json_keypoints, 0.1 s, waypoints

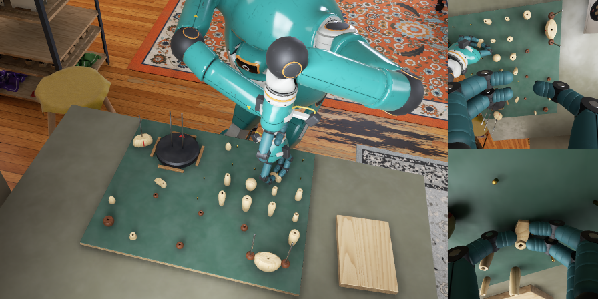R 330 278 14, 0 20 -98, -100 -3 0, 12, tips 0 -16 129, 12 14 130, -12 10 130. L 502 338 323, 0 0 -100, 94 34 0, 23, tips 0 21 129, 12 -20 131, -12 -20 131. Base. Camera 1025 646 990, -51 -42 -75, -68 73 5
{"right": {"points": [331.0, 253.9, 131.8, 346.3, 278.2, 14.2, 314.6, 277.4, 14.2], "thumb": [0.0, -16.4, 128.9], "index": [11.5, 14.5, 129.5], "middle": [-11.5, 10.4, 130.2]}, "left": {"points": [501.5, 337.8, 442.7, 521.9, 345.4, 322.7, 481.1, 330.5, 322.7], "thumb": [0.0, 20.6, 129.1], "index": [11.5, -20.0, 130.7], "middle": [-11.5, -20.0, 130.7]}, "base": [0.0, 0.0, 0.000]}

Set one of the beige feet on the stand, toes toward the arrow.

{"right": {"points": [331.1, 252.8, 131.3, 340.6, 278.1, 14.0, 320.6, 277.8, 14.0], "thumb": [0.0, -11.4, 126.7], "index": [11.5, 10.2, 127.8], "middle": [-11.5, 6.5, 127.9]}, "left": {"points": [501.1, 337.3, 442.1, 521.7, 344.9, 322.1, 480.5, 329.9, 322.1], "thumb": [0.0, 20.8, 129.2], "index": [11.5, -20.3, 130.0], "middle": [-11.5, -20.3, 130.0]}, "base": [0.5, -0.7, 0.001]}
